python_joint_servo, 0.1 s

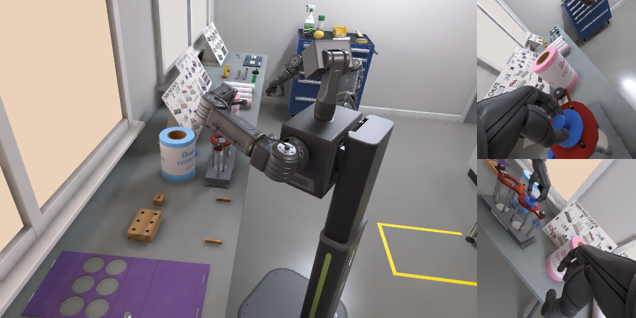R joints -30 109 18 79 139 -57 -56, 503 -481 1046, 0 0 -100, 77 64 0, 20, tips 14 16 91, 14 61 91, 5 36 62, -9 33 56, -18 33 50. L joints 102 -1 -106 71 87 -46 34, 566 -159 1008, 0 0 -100, -71 70 0, 20, tips 12 -23 105, 20 -56 105, 5 -56 105, -9 -36 47, -18 -35 43. Torso joints 720. Base. Camera -307 982 1735, 48 -69 -55, -80 -60 5
right.servo_j([-0.518, 1.899, 0.322, 1.373, 2.427, -0.996, -0.982])
right.gripper.move(0.020)
right.move_thumb(0.014, 0.016, 0.091)
right.move_index(0.014, 0.061, 0.091)
right.move_middle(0.005, 0.036, 0.062)
right.move_ring(-0.009, 0.033, 0.056)
right.move_little(-0.018, 0.033, 0.050)
left.servo_j([1.780, -0.016, -1.856, 1.240, 1.518, -0.799, 0.586])
left.gripper.move(0.020)
left.move_thumb(0.012, -0.023, 0.105)
left.move_index(0.020, -0.056, 0.105)
left.move_middle(0.005, -0.056, 0.105)
left.move_ring(-0.009, -0.036, 0.047)
left.move_little(-0.018, -0.035, 0.043)
torso.move(0.720)
base.move(0.000, 0.000, 0.000)

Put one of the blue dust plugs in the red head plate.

right.move_thumb(0.013, 0.016, 0.090)
right.move_index(0.013, 0.061, 0.091)
right.move_ring(-0.009, 0.034, 0.055)
left.servo_j([1.776, -0.014, -1.859, 1.241, 1.513, -0.795, 0.589])
left.gripper.move(0.005)
left.move_thumb(0.013, -0.031, 0.103)
left.move_index(0.019, -0.052, 0.104)
left.move_middle(0.005, -0.053, 0.103)
left.move_ring(-0.009, -0.036, 0.046)
